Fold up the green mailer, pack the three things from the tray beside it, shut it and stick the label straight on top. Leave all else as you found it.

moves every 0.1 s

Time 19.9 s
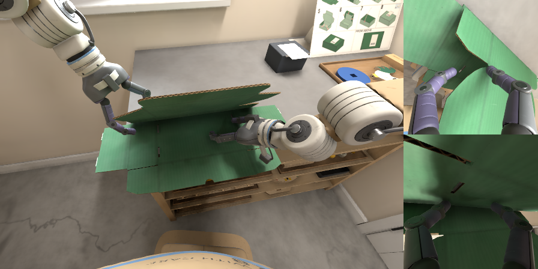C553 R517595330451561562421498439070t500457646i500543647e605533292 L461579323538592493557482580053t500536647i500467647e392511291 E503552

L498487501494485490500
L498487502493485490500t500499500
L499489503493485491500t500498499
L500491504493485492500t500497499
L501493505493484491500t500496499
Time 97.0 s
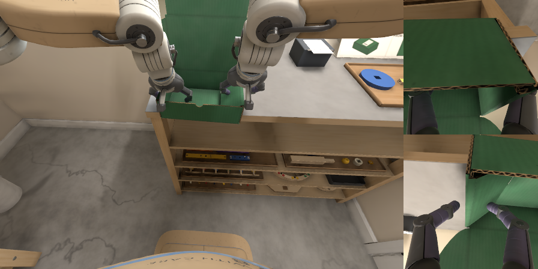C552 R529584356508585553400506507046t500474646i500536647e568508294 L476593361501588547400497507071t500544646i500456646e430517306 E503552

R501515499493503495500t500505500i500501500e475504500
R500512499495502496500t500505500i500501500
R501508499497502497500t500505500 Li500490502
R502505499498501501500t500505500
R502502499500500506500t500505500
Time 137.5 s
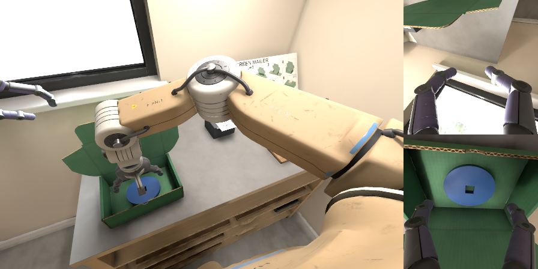C544 R448625326483597518413494451126t500427646i500573647e509537320 L397563339516582555414539468050t500533646i500467647e400516249 E468543

R507461495488491504500
R505470495490493503500
R503484497
hold
hold
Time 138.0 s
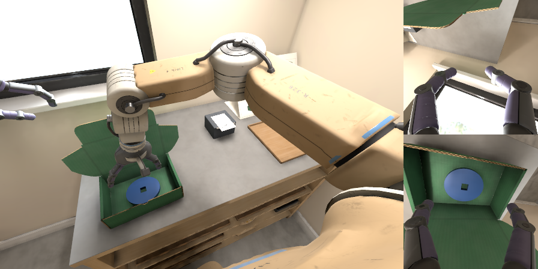C544 R449613324478597504418484445126t500427646i500573647e516531325 L396563339516582555414539468050t500533646i500467647e400516249 E468543

hold
hold
R516500500501492503500t500506500i500494500e518497512
R532500500502485505500t500512500i500488500
R544499502502484506500t500512500i500489500
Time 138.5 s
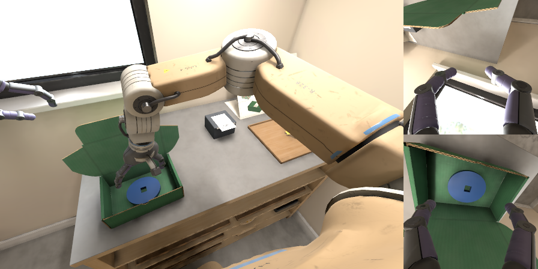C544 R455614324474597503425482436117t500433646i500566647e524530330 L397563339516582555414539468050t500533646i500467647e400516249 E468543

R550499506502486505500t500509500i500489500
R552499511501493503500t500506500i500489500
R553499515501501501500t500505500i500489500
R553499516501505499500t500505500i500496500
R553499517501506499500t500506500i500496500e549499503
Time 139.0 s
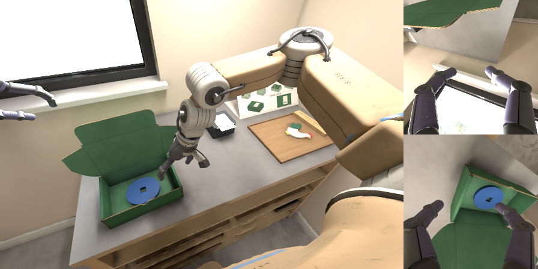C544 R482614331469595503432480429089t500445646i500551647e553531339 L396563339516582555414539468050t500533646i500467647e399516248 E468543

R553500519502507500500t500501500i500496500e551499499
R552499520505508501500t500506500i500482499
R552499522508508502500t500502500i500499500
R550499524510508503500t500503500 L501499497
R548499524508508503500
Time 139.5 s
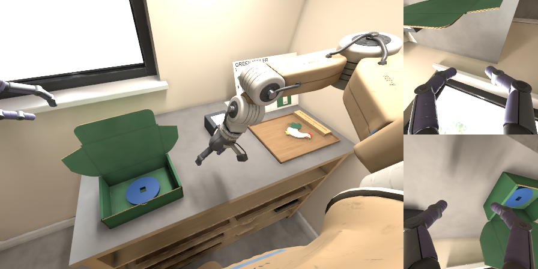C544 R509614343467593518424485437078t500450646i500545647e583533336 L396563339516582555414539468050t500533646i500467647e399516249 E468543

R549499525506508502500
R547499526505507498500
R547499527505507495500
R546498527505508492500
R546498527505508491500e514500489
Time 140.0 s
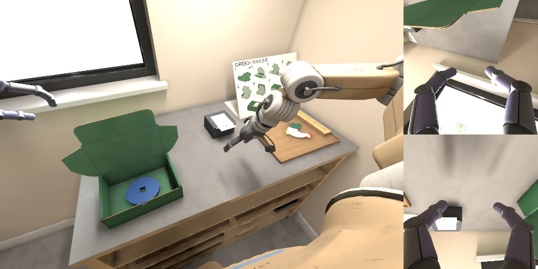C544 R535614358474591531415493447080t500451646i500548647e604537325 L396563339516582555414539468050t500533646i500467647e399516249 E468543

R546498526505508493500e516501486
R548498526504507497500e520505482
R549499527502507499500
R547499527502506500500
R546498527502506500500
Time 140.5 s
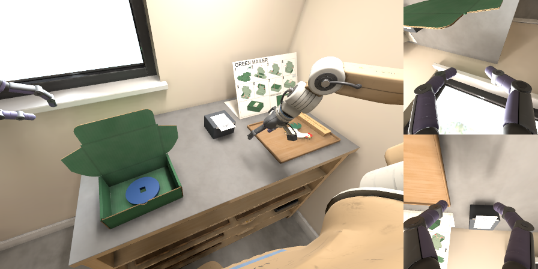C544 R560614374483591538409500458080t500451646i500548647e614540315 L396563339516582555414539468050t500533646i500467647e399516249 E468543

R547498527502506500500
R547498527502506500500
R547498527502506500500
R547498527502506500500
R547498527502506501500
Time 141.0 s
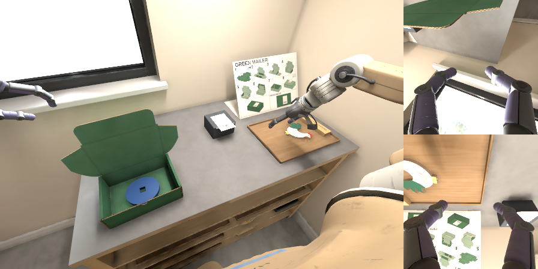C544 R586614389486590542405500468080t500451646i500548647e617542311 L396563339516582555414539468050t500533646i500467647e399516249 E468543

R546498526504505502500
R547499527507505502500
R544504525509506503500
R541510523508506503500
R526523515500503499500
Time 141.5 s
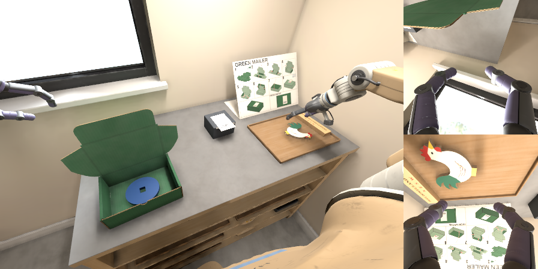C544 R610617404485584552403497477080t500451646i500548647e615542314 L396563339516582555414539468050t500533646i500467647e399516249 E468543

R509532507493501496500
R500524502494501496500e475505524
Re489501510
R499499497
R500499496500500500500
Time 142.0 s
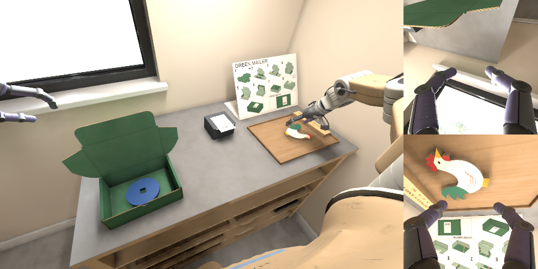C544 R613628406490588546402500478080t500451646i500548647e607545322 L396564339516582555414539468050t500533646i500467647e398517248 E468543

R499498498
hold
R498500498
R497510497
R497521496
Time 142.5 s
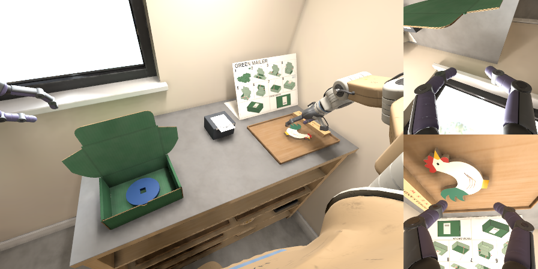C544 R613630406489588546402500478080t500451646i500548647e606546322 L396564339516582555414539468050t500533646i500467647e398517248 E468543

R497524497500500499500
R499521498
R498518498500500500500
R499516497
R499508497
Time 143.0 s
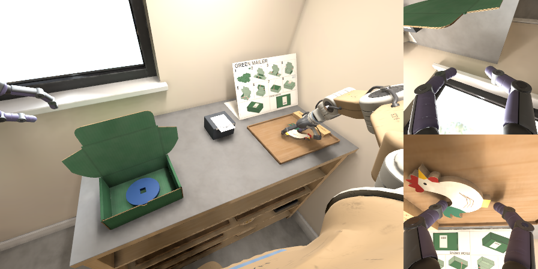C544 R612643406490589545402500478080t500451646i500548647e602554325 L396564339516582555414539468050t500533646i500467647e398517248 E468543

R500501498
hold
hold
Rt500504500i500495500
hold
R499498498
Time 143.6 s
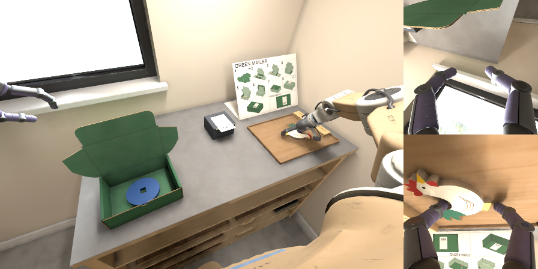C544 R612643406490588546402500478078t500453646i500547646e602554325 L396564339516582555414539468050t500533646i500467647e398517249 E468543

Rt500503500i500495500
Ri500495500
Ri500495500
Rt500503499i500495500
Ri500495500
Rt500504500i500495500
Rt500505500i500500501
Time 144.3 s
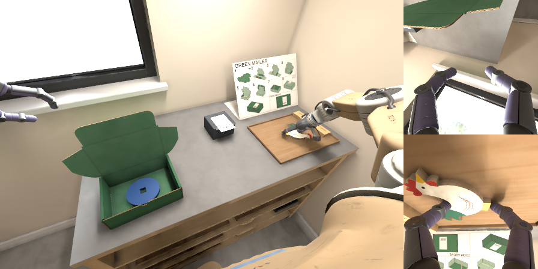C544 R612643406490588545402500478067t500459646i500542646e602554325 L396564339516582555414539468050t500533646i500467647e398517248 E468543

hold
Rt500505500i500501500
Rt500505500
Rt500502500i500495500
Rt500506499i500486499
Rt500511498i500478497
Rt500513498i500478497
Rt500515497i500478496
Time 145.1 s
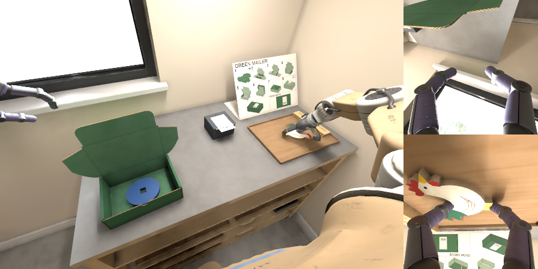C544 R612643406490588545402500478060t500463646i500540646e602554325 L396564339516582555414539468050t500533646i500467647e398517248 E468543

hold
hold
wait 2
R499496498
R499484498
R500469498
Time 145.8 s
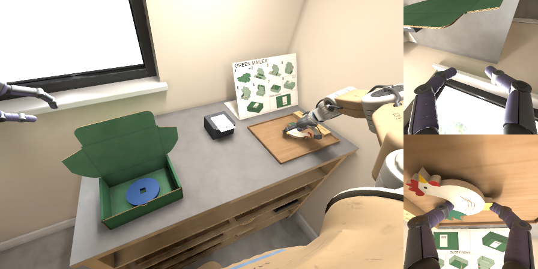C544 R612639406490589545402500478060t500463646i500540646e603552324 L396564339516582555414539468050t500533646i500467647e398517248 E468543

R500460497502500501500
R499455497505500502500
R499451496509500504500
R500452496511500505500
R500469497508500504500
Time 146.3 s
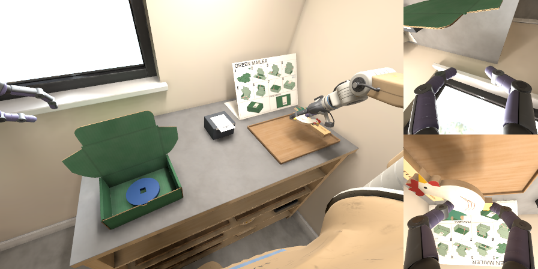C544 R612616405486581557402498478060t500463646i500540646e616543313 L396564339516582555414539468050t500533646i500467647e398517248 E468543

R500488499
hold
R499498499
R496498496499499500500
R481497487495498498500
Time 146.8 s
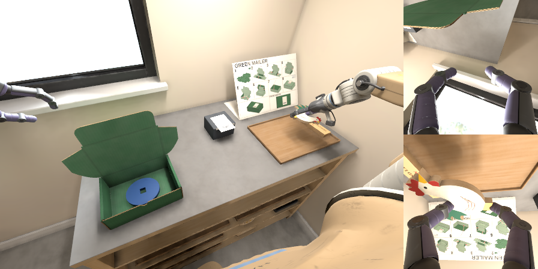C544 R611615405485581556403497478060t500463646i500540646e617543311 L396564339516582555414539468050t500533646i500467647e398517248 E468543

R464497478490496495500
R455497473489495495500
R454497472492495496500
R455498471495495497500
R456498471497495499500
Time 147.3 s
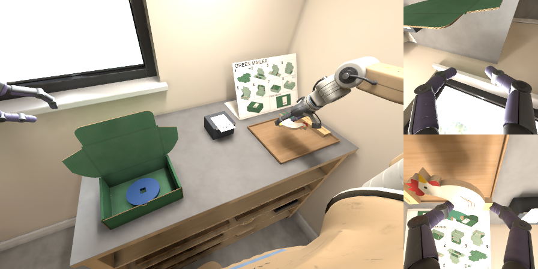C544 R588615391487589544405501470060t500463646i500540646e618542311 L396564339516582555414539468050t500533646i500467647e398517248 E468543

R456499471498494500500
R455499471498494499500
R455498472498495499500
R454498472498495500500
R454498472498494501500
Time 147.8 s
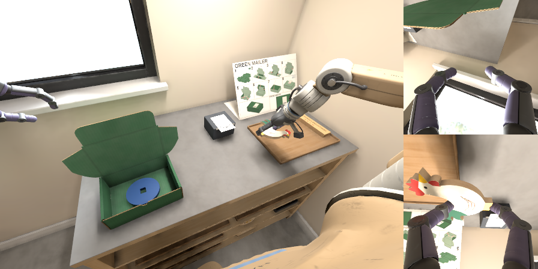C544 R564615376484590540408501461060t500463646i500540646e616542313 L396564339516582555414539468050t500533646i500467647e398517248 E468543

R456498472498494502500
R457498472496494505500e488496513 Le503499502
R456498472495494508500
R456498473495493508500
R455499472495493506500
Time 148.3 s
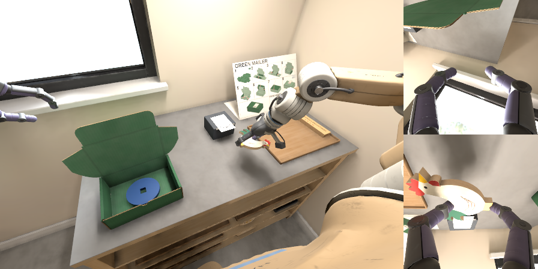C544 R541615362471591531414489451060t500463646i500540646e610540319 L396564339516582555414539467050t500533646i500467647e398517248 E468543

R454498473497493504500
R455498473498493502500
R455498472499493500500e465494525 Le503500502
R455498472500493500500e459491526
R455498473500493500500e455492524
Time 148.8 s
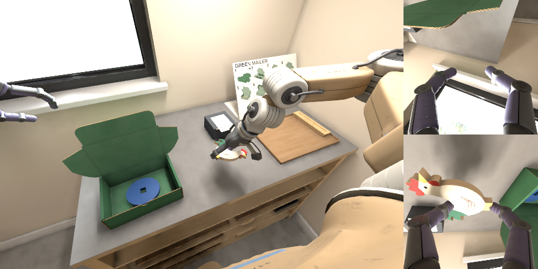C544 R516615348466591525421486441060t500463646i500540646e594538331 L396564339516582555414539468050t500533646i500467647e398517248 E468543

R455498474499493500500e453497521
R455498474499493500500e449497518
R454498474499493500500
R453498476499493500500
R453498479500493500500
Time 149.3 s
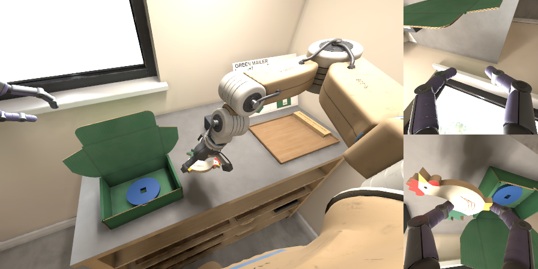C544 R492615335464591519429486431060t500463646i500540646e568536340 L396564339516582555414539467050t500533646i500467647e398517248 E468543

R452498479500491500500
R453498481500489500500
R452498481500487500500e455499495
R453498482500486500500
R451498482500489500500
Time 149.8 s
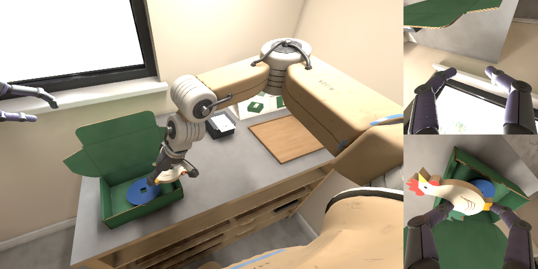C544 R466615325462592510445486418060t500463646i500540646e542535338 L396564339516582555414539468050t500533646i500467647e398517248 E468543

R451499483500494500500
R453501484501500498500
R457506487502504496500
R469517496504504492500
R483526504505502489500
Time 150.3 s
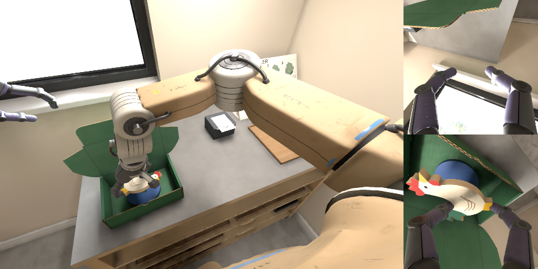C544 R445621320471595514443495418060t500463646i500540646e516537326 L397564339516582555414539468050t500533646i500467647e399517248 E468543

R494531506504501492500
R501531503
R503530501501500500500
R503527501e495517495
R503521500e497512496
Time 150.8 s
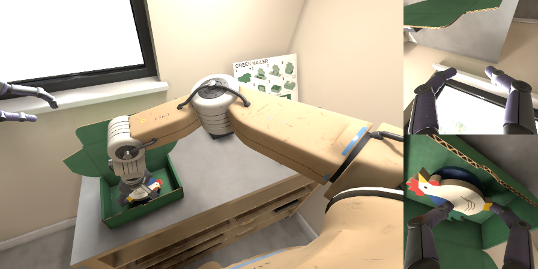C544 R444637321476596516443500418060t500463646i500540646e509547319 L397564339516582555414539468050t500533646i500467647e399516248 E468543

R502513499
hold
R502501500
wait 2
Rt500511498i500483498
Rt500504500i500494500
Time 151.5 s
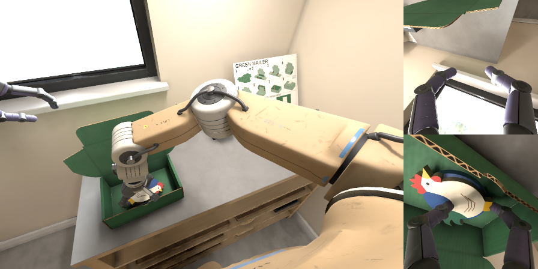C544 R444640321476596516443499418061t500463646i500541646e509549319 L397564339516582555414539468050t500533646i500467647e399517248 E468543

Rt500499500i500501500
Rt500497500i500503500
Rt500495500i500505500
Rt500491500i500506500
Rt500493500i500503500
Rt500497500i500501500
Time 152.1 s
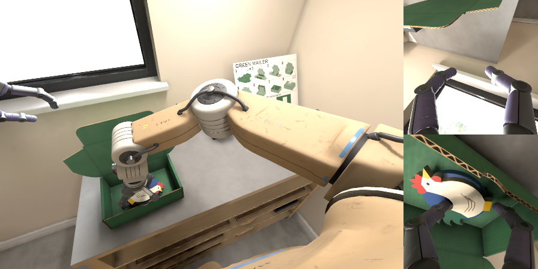C544 R444640321476596516443499418076t500454646i500547647e509549319 L397564339516582555414539468050t500533646i500467647e399517248 E468543

Ri500499500
hold
R501496499
R501485499
R502473499
R504463498496500502500
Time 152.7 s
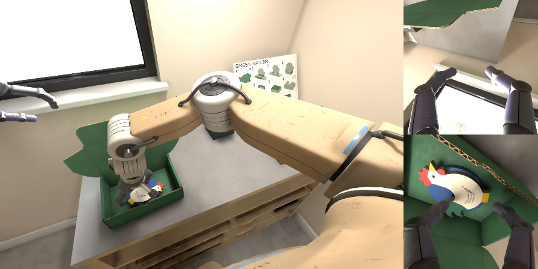C544 R444633321475596515443499418075t500454646i500546647e509546320 L397564339516582555414539468050t500533646i500467647e399517248 E468543

R506459495491500503500
R508457494487500505500
R508459493485500505500
R506473495490500504500
hold
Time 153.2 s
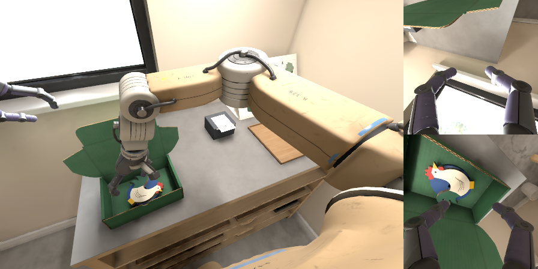C544 R446615318468595498444479420075t500454646i500546647e520537329 L396564339516582555414539468050t500533646i500467647e398517248 E468543

R501498499
hold
hold
R502499499
R506499501500496501500t500504500i500495500
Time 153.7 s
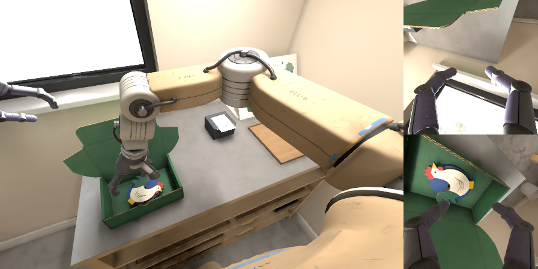C544 R447615318468595497444479420075t500454646i500546647e520537329 L397564339516582555414539468050t500533646i500467647e399517248 E468543

R512499505501489503500
R516500508502484504500t500505500i500495500e522499513
R517500509502482505500t500505500i500495500e524497512
R517499508502482505500t500505500i500495500e524501512
R517498507502483505500i500495500e523502510 Le504502504
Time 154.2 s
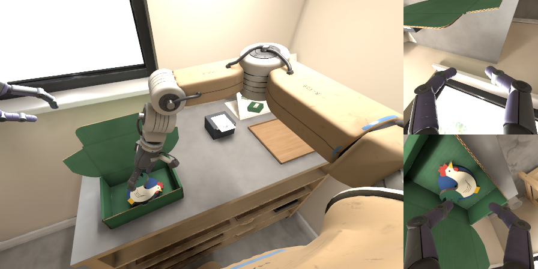C544 R454615322463592490472479406060t500462646i500538647e531537335 L397564339516582555414539468050t500533646i500467647e398517248 E468543

R517498508503482505500t500511498i500483497
R517500509503482505500t500504499i500494499
R517499509502482505500t500498500i500503500
R518499508502482505500
R520499508504482505500
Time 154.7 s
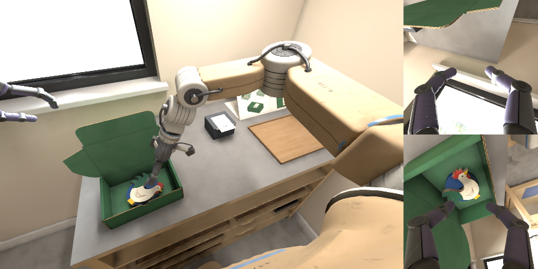C544 R463615327459589481506483402055t500464646i500535646e544537338 L396564339516582555414539468050t500533646i500467647e399517248 E468543

R523499508505482505500i500502501
R527499508506483504500
R533499508507484504500
R539499509508484504500
R546499511507485503500
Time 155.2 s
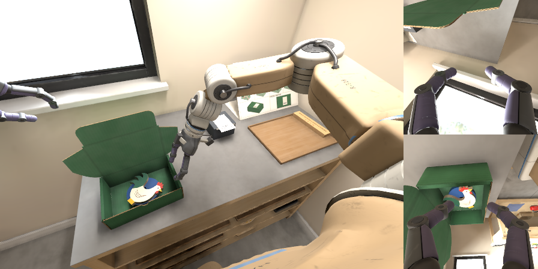C544 R480615333458588480537497407057t500463646i500537647e560536340 L396564339516582555414539468050t500533646i500467647e399517248 E468543

R550499514505488501500
R550498516502493500500e537494494
R551499519501500500500
R549499522500507500500
R546499524500512500500
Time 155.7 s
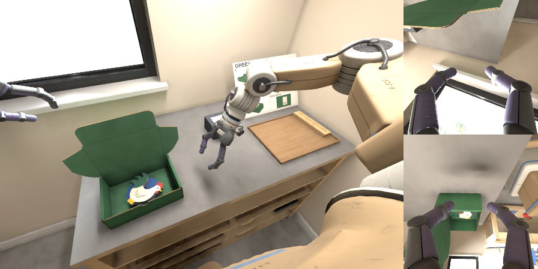C544 R506615344456588482538500408057t500463646i500536647e583535336 L396564339516582555414539468050t500533646i500467647e398517248 E468543

R545498527500514499500
R545498528500515499500
R543499528500515499500
R544499529500516499500
R544498530500516500500
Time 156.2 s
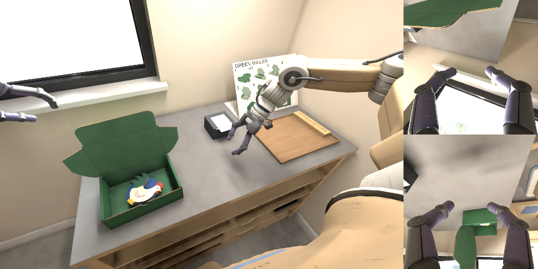C544 R530615360454588494511499401057t500463646i500536647e600537327 L396564339516582555414539468050t500533646i500467647e398517248 E468543

R543498529500515500500
R544499528501515499500e512500491
R544498528501516499500e508500492
R544498529501515499500e506500496
R542499528500515499500e501500500
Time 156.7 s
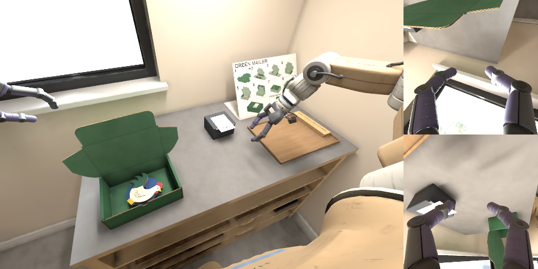C544 R554615377454588507483500401057t500463646i500536647e607538322 L396564339516582555414539468050t500533646i500467647e398517248 E468543

R540499526500517499500
R538498524500518500500
R533498520501519500500
R529498518501519499500
R527498516501519499500
